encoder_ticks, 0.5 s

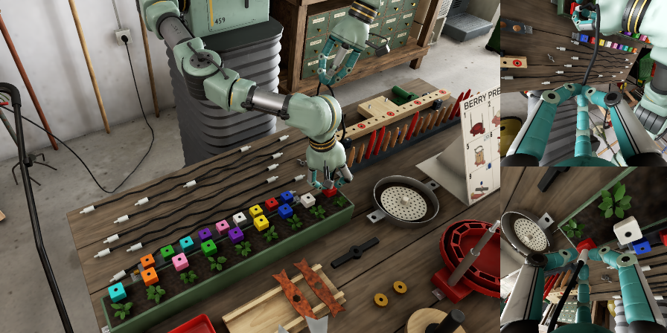R joints 79 7 -81 46 -118 90 -15, 655 -19 122, 5 29 -96, -90 -40 -16, 20, tips 0 -19 145, 15 9 144, -16 9 144. L joints 99 32 -84 95 -96 89 -10, 514 45 329, 1 -47 -89, 68 -65 35, 0, tips 0 3 147, 8 -5 148, -6 -5 148. Torso joints 368. Base. Camera 1106 -519 802, -62 36 -70, 50 86 0
2951,2131,1126,2567,707,3071,1872,20,0,-19,145,15,9,144,-16,9,144,3178,2416,1093,3132,958,3063,1934,0,0,3,147,8,-5,148,-6,-5,148,368,0,0,2048

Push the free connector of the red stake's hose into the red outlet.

3003,2217,1132,2657,715,3159,1862,36,0,-26,146,22,13,146,-22,13,146,3177,2414,1093,3128,960,3064,1935,40,0,-23,127,-26,15,117,26,15,117,367,0,0,2048
